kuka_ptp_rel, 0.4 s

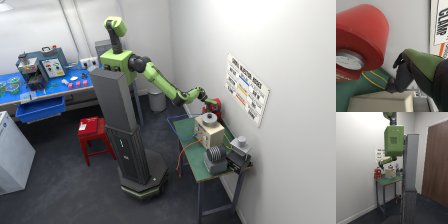R joints -17 54 86 -81 66, 272 -639 963, -44 -33 -84, 43 -89 13, 19, tips 17 23 107, 17 71 108, 6 43 74, -10 40 66. Torso joints 888. Base. Camera -1040 -930 2131, 67 36 -65, 42 -91 -7

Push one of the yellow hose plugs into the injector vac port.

PTP_REL {A1 -1.98, A2 1.74, A3 -7.43, A4 15.78, A5 -12.54}
GRIP(18.6)
